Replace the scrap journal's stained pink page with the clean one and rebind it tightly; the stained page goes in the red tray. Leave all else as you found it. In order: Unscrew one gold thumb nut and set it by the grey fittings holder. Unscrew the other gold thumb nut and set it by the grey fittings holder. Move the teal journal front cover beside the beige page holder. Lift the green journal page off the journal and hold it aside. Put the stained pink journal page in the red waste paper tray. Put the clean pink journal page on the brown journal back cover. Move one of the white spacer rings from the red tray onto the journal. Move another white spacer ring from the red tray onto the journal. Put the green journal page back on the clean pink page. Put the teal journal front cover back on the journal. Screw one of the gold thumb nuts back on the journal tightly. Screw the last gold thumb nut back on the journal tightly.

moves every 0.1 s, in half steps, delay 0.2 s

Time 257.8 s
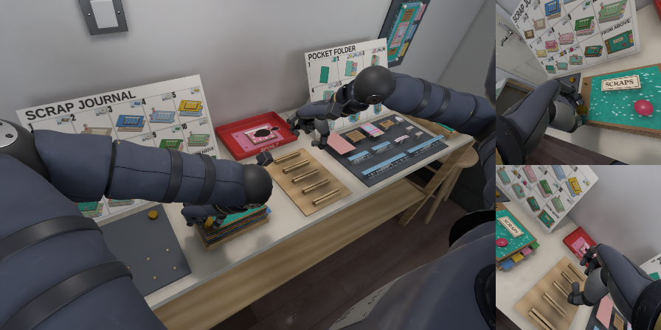C544 R544606386500600500429501570024t517520606i517574608m507544574r490540566l478539560e640575367 L485629338500600499577499436018t516470624i524437625m506438624r491460559l479460554e438544288

L500500498500608498500
L500498498500606498500r499499499l500499499e469480420
L500498498502590498500
L500498500502562498500
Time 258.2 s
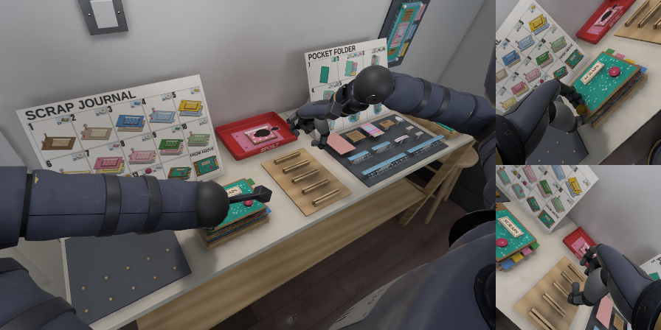C544 R544606386500600500429501570024t517520606i517574608m507544574r490540566l478539560e640575367 L485629338500600499510499401018t516469624i524437625m507437624r491459557l479459552e429542271

L500498500500540498500t499489497i499506498r500498499l500499499
L500498500500532500500t499491498m500505499
L502500500500530500500t499493498i499504498m500504499e525458513
L502500500500530500500i499504499
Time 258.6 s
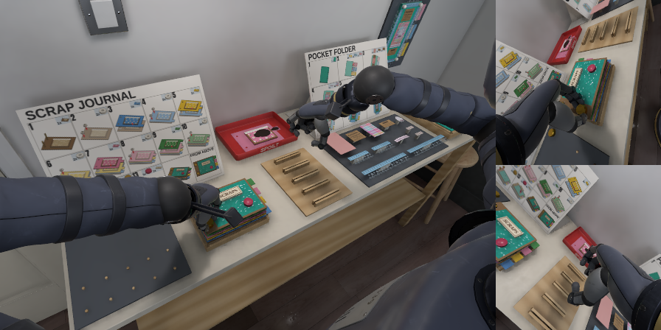C544 R544606386500600500429501570024t517520606i517574608m507544574r490540566l478539560e640575367 L485629338500600499467499405018t516469624i524437625m507437625r490458556l478458551e430536268

L500500498500530498500e530458518
L498498500500528500500m500503499e511486505
L500498500500526500500
L500500500500526500500
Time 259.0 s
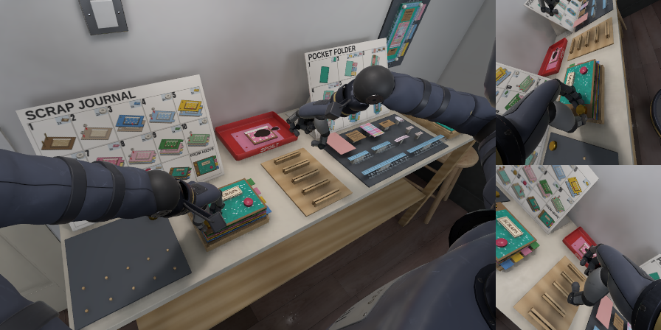C544 R544606386500600500429501570024t517520606i517574608m507544574r490540566l478539560e640575367 L485629338500600500447500415018t515470624i524437625m507437625r490457556l478458551e435528271

L500500500500526500500
L500500498500526500500e459572475
L500500498500526500500
L500500500500524498500e475562487
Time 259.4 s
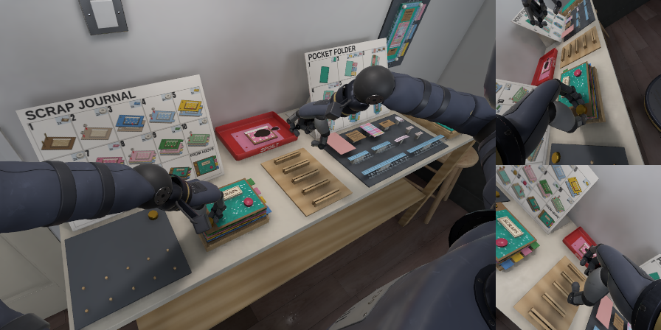C544 R544606386500600500429501570024t517520606i517574608m507544574r490540566l478539560e640575367 L485629338500600500432500426019t515470624i524437625m507437625r490457556l478458551e428540267

L500498500500524500500
L500500500500534500500e486558498
L500500500500560500500e490580513
L498500500500584500500
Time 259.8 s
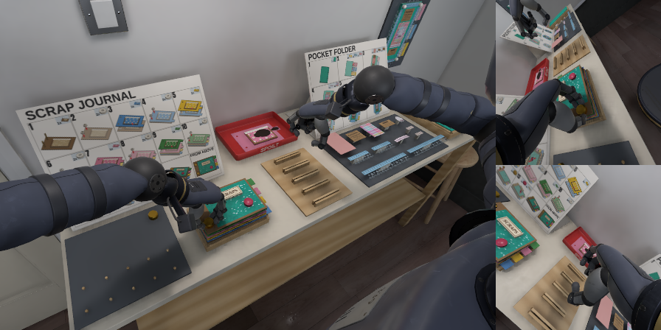C544 R544606386500600500429501570024t517520606i517574608m507544574r490540566l478539560e640575367 L485629338500600500420499440019t515470624i524437625m507437625r490457556l478458551e424552265

L500500498500598498500e519546561
L500500498500604498500t500491498i499506498m500506498
L500498498500606500500t501490498e540518583
L500498498500606500500t500493498i499504498m500504498
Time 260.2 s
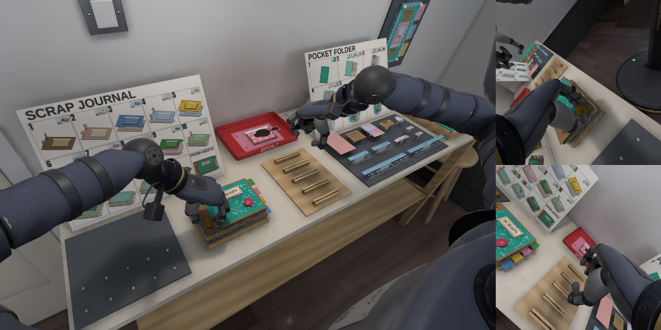C544 R544606386501600500429501571024t517520606i517574608m507544574r490540566l478539560e640575367 L485629338500600500400500498019t515470624i524436625m507436625r490457556l478458551e426564275

L500500498500606500500t501493498i499504499e553500581
L500500498500606502500
L500498498500606502500t501491498m500504499e556486567
L498498498500606500500t500492498e554478557
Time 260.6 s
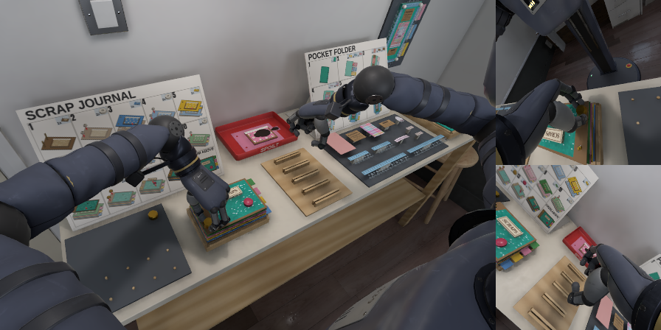C544 R544606386501600500429501570024t517520606i517574608m507544574r490540566l478539560e640575367 L485629338501600500428501569019t515470624i523437625m507437625r490457556l478458551e437565292

L498498498500606502500t500490498
L498500498500604502500t500489497m500504498e544486540
L498500500500604500500t501488497i499504499
L498498500500598500500m500505498
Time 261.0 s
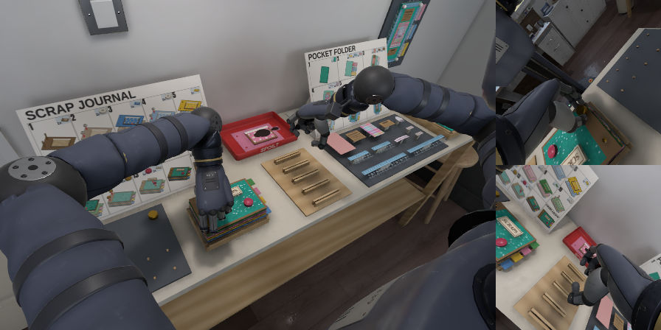C544 R544606386500600500429501570024t517520606i517574608m507544574r490540566l478539560e640575367 L485629338500600500498500600019t515471624i523437625m507437625r490457556l478458551e447561302

L498498498500562502500t501489497m500504498e511486507
L498498498500522502500t500492498i500503499m500503499
Lt500490498i500504499
Lt500488497m500504499
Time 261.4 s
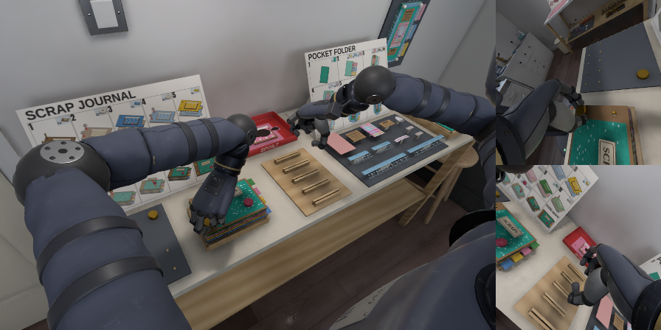C544 R544606386500600500429501570024t517520606i517574608m507544574r490540566l478539560e640575367 L485629338500600500552500585019t515471624i523437625m507438625r490457556l478458551e450559305

L498500500500496500500t500490498m500503499
L498500500500484500500t500497499i500501499m500501499
L498500498500468500500t500501500i500499500m500499500
L498500498500434498500t500502500i500497500m500498500e489496491
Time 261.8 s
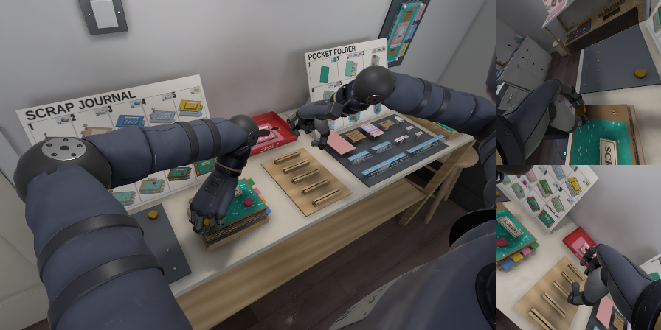C544 R544606386500600500429501570024t517520606i517574608m507544574r490540566l478539560e640575367 L485629338500600499549501587019t515471624i524438625m507437625r490457556l478458551e450559305

L500500500502404498500t501503500i500496501m500496500e482488484
L500500500502390500500t501503500i500495500m500495500
L500500500500386500500m500496500e456506460
L500500500500386498500i500497500m500497500r500501502l500501501
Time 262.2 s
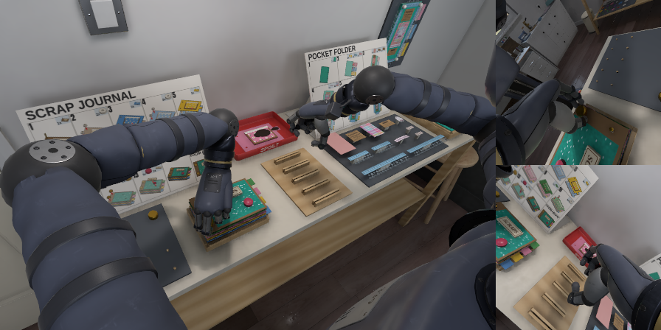C544 R544606386500600500429501570024t517520606i517574608m507544574r490540566l478539560e640575367 L485629338499600500491500600027t515475625i524434625m507433625r490457556l478458551e446559301

L500498500500386498500r500503503l501503503
L500500498500388498500r500502506l501502505
L500500500500388498500i500499500l500501503e443500421
L500498500500386498500r500500503l500500502
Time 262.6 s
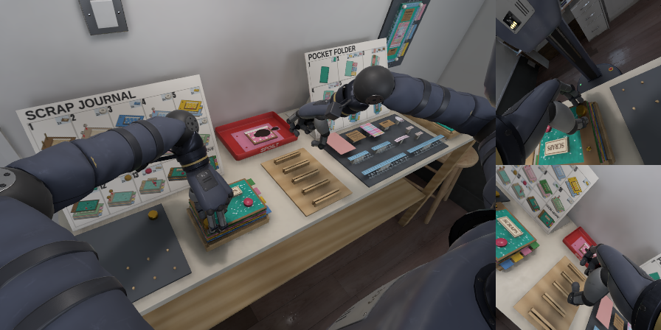C544 R544606386500600500429501570024t517520606i517574608m507544574r490540566l478539560e640575367 L485629338499600500421499561031t515476624i524431625m507431625r490460559l479460553e434561289

L500498500500386498500r500500502l500500502e454482412
L500498500500386498500r500500502
L502498500500390498500r500500502e478454431
L502498500502410498500r500500502l500500502
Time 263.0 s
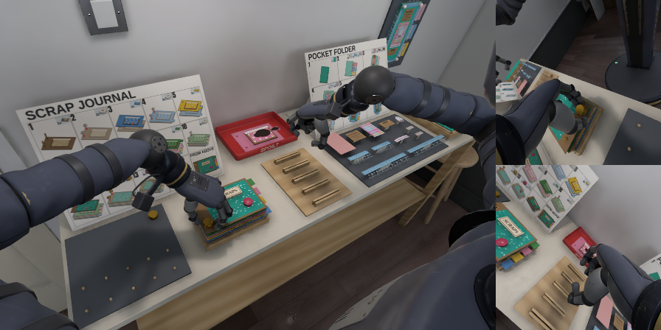C544 R544606386500600500429501570024t517520606i517574608m507544574r490540566l478539560e640575367 L485629338499600499401499484031t515476625i524430625m507431625r490460563l478460556e425557271

L502498500502430498500r500500502
L502500502502442500500e519428496
L502500502500446500500r500500501l501500501
L502498500500456500500
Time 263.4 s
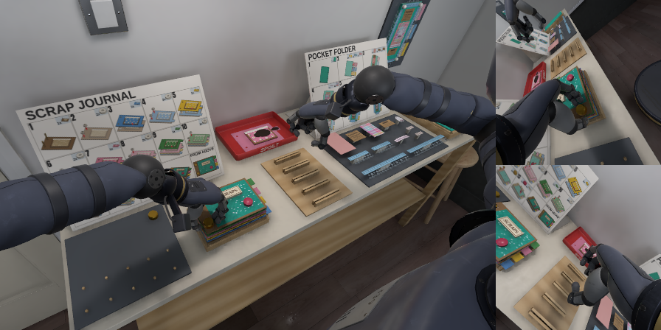C544 R544606386501600500429501570024t517520606i517574608m507544574r490540566l478539560e640575367 L485629338500600500425500433031t515476625i524430625m507431625r490460565l478460558e426545266

L500498500500466500500e544426523
L500500498500472500500
L500500498500474500500
L500500500500472500500l500501501
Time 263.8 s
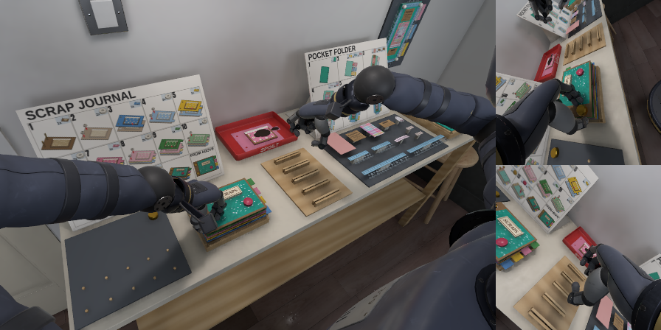C544 R544606386500600500429501570024t517520606i517574608m507544574r490540566l478539560e640575367 L485629338500600500446500416031t515476625i524430625m507431625r490460566l479460559e434530270

L498500502500472500500e464558480
L498500500500472500500
L500500500500468500500e475552487
L502500500500448500500e480568500
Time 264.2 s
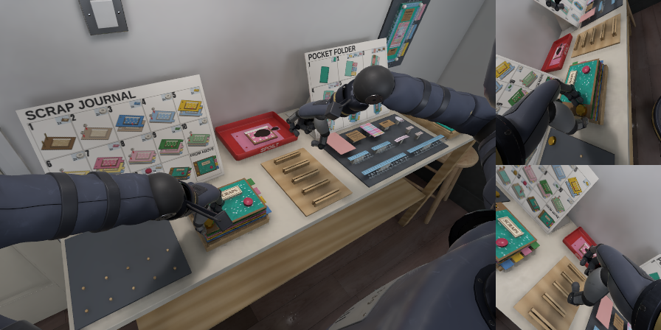C544 R544606386501600500429501570024t517520606i517574608m507544574r490540566l478539560e640575367 L485629338500600499464500407031t515476625i524430625m507431625r490460566l479461560e428540266

L500500500500422500500
L498498502500402500500
L500498502500394500500
L502500500500390502500e552510603
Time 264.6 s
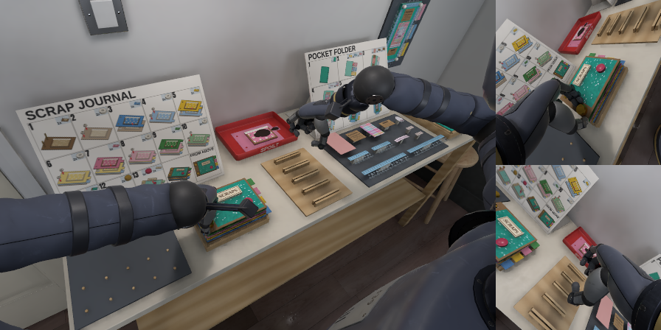C544 R544606386501600500429501570024t517520606i517574608m507544574r490540566l478539560e640575367 L485629338501600499516499401031t515476625i524430625m507431625r490460566l479461560e426551271

L502502500500388502500e564502606
L502502500500390502500e569500597
L502502498498390502500
L502500498496390502500e568492571
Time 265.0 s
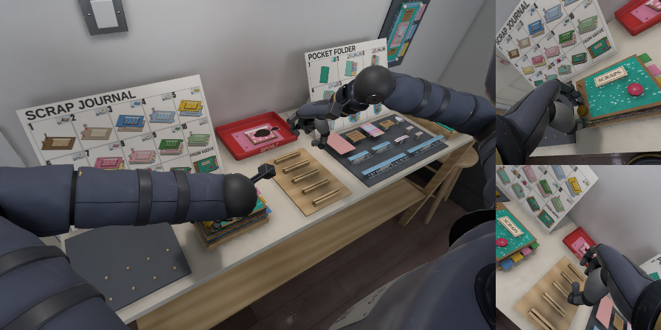C544 R544606386501600500429501571024t517520606i517574608m507544574r490540566l478539560e640575367 L485629338501600501583500444031t515476625i524430625m507431625r490460566l479461560e437553291

L500500498496390502500e569470559
L500498500498416502500
L502500500498460500500
Le507496505
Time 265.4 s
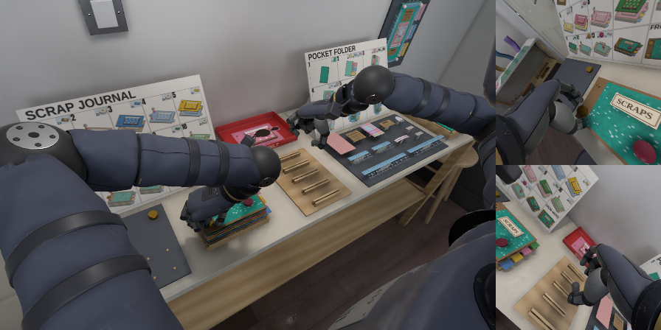C544 R544606386500600500429501570024t517520606i517574608m507544574r490540566l478539560e640575367 L485629338500600500599500515031t515476625i524430625m507431625r490460566l479461560e449551302

hold
L500498498500500500500
hold
L500500500t500499500
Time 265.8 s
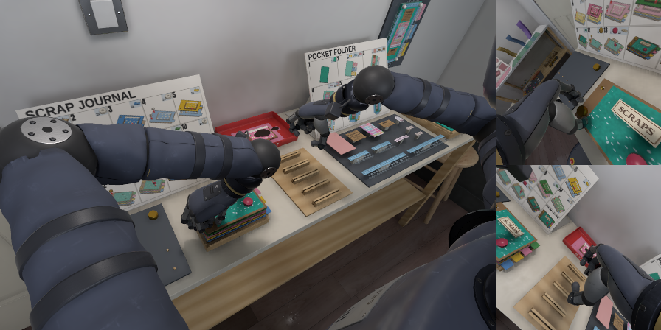C544 R544606386500600500429501570024t517520606i517574608m507544574r490540566l478539560e640575367 L485629338500600500598500519031t515476625i524430625m507431625r490460566l479461560e450550303

Lt500494500i500508501m500504501
L500502500i500509501
Lt500495500i500505500m500505500
Lt500501500i500503499m500506500
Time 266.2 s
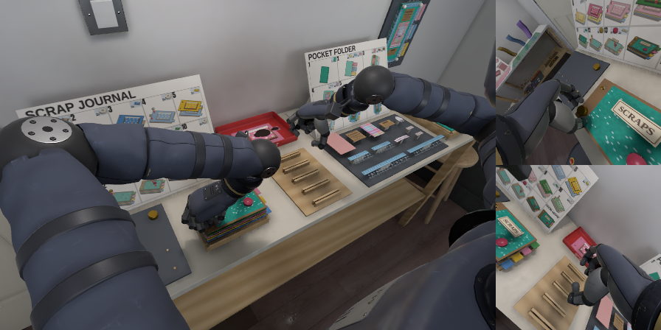C544 R544606386500600500429501570024t517520606i517574608m507544574r490540566l478539560e640575367 L485629338500600500598500519024t515473625i524436626m507433626r490460566l479461560e450550303

Lt500495499i500506498m500502499
Lt501492498i499508498m500502499r500500498l500499498
Lt501490498m499502499
Lt501490498m499503499r500500497l501500497
